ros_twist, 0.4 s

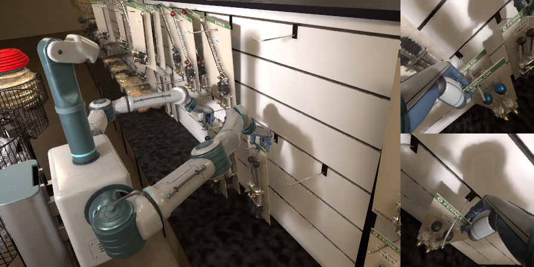R 710 124 918, 8 1 -100, 100 0 8, 3, tips 15 38 122, 21 58 122, 4 55 122, -13 52 120, -28 53 107. L 632 418 927, 10 -1 -100, -98 15 -10, 3, tips 15 -37 122, 21 -56 121, 4 -53 123, -13 -52 120, -28 -54 107. Camera 28 -730 1564, 39 80 -46, 88 -47 -8

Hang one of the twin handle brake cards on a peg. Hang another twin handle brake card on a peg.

right_twist: {linear: {x: 0.000, y: 0.000, z: 0.000}, angular: {x: 0.00, y: 0.00, z: 0.00}}
right_gripper: {position: 0.002}
right_thumb: {thumb_x: 0.000, thumb_y: 0.000, thumb_z: 0.000}
right_index: {index_x: 0.000, index_y: -0.005, index_z: 0.001}
right_middle: {middle_x: 0.000, middle_y: 0.000, middle_z: 0.000}
right_ring: {ring_x: 0.000, ring_y: 0.000, ring_z: 0.000}
right_little: {little_x: 0.000, little_y: 0.000, little_z: 0.000}
left_twist: {linear: {x: 0.000, y: 0.000, z: 0.000}, angular: {x: 0.00, y: 0.00, z: 0.00}}
left_gripper: {position: 0.000}
left_thumb: {thumb_x: 0.015, thumb_y: -0.085, thumb_z: -0.050}
left_index: {index_x: -0.002, index_y: 0.038, index_z: -0.015}
left_middle: {middle_x: 0.002, middle_y: 0.030, middle_z: -0.015}
left_ring: {ring_x: 0.000, ring_y: 0.004, ring_z: -0.002}
left_little: {little_x: 0.000, little_y: -0.005, little_z: 0.001}
